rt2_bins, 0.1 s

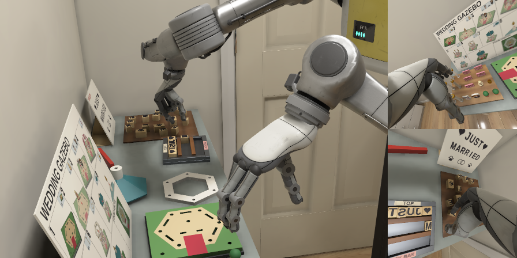R 397 -542 72, -32 21 -92, 50 -79 -36, 17, tips 15 27 134, 17 75 135, 7 47 80, -11 43 71. L 552 200 218, 0 0 -100, -100 0 0, 104, tips 9 10 133, 25 -112 135, 6 -113 135, -11 -113 131. Base. Camera 866 688 596, -36 -84 -39, -91 41 -5

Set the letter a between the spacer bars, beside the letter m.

0 127 125 128 125 127 158 213 128 128 128 128 128 128 128 128 128 128 128 128 128 128 128 128 128 128 0 128 128 128 128 128 128 128 128 128 128 128 128 128 128 128
